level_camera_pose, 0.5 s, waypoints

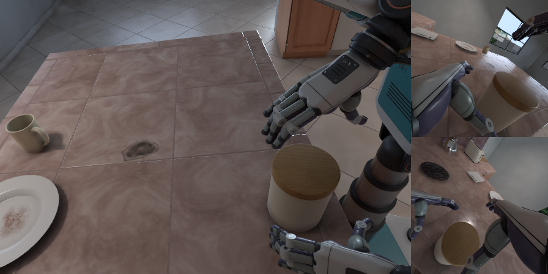R 161 343 320, -2 100 -2, -95 -3 -30, 93, tips 14 -35 107, 21 129 100, 4 131 104, -13 130 101, -31 122 79. L 162 471 230, -5 46 89, 100 0 5, 93, tips 14 35 106, 22 -128 101, 4 -130 105, -13 -131 101, -31 -123 78. Camera 588, -6 72 70, 100 8 0
R540586330498600498405497470093t500500500i500500500m500500500r500500500l500500500 L541618307495546589600500505093t500500500i500500500m500500500r500500500l500500500

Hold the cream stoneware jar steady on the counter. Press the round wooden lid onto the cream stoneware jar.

done
